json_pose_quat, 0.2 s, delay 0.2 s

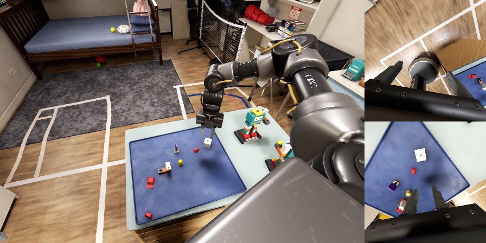R 469 -422 169, -9 10 -99, -77 -64 1, 34. L 399 320 299, 0 -1 -100, 48 -88 1, 110. Base. Camera 117 -45 777, 58 -39 -72, -56 -83 0
{"right": {"position": [0.469, -0.422, 0.169], "rotation": [0.023, -0.904, 0.422, 0.063], "gripper": 0.034}, "left": {"position": [0.399, 0.320, 0.299], "rotation": [0.004, 0.969, 0.245, -0.001], "gripper": 0.110}, "base": [0.000, 0.000, 0.000]}

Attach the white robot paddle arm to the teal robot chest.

{"right": {"position": [0.487, -0.305, 0.135], "rotation": [0.025, -0.957, 0.278, 0.086]}, "left": {"rotation": [0.003, 0.969, 0.245, -0.001]}}
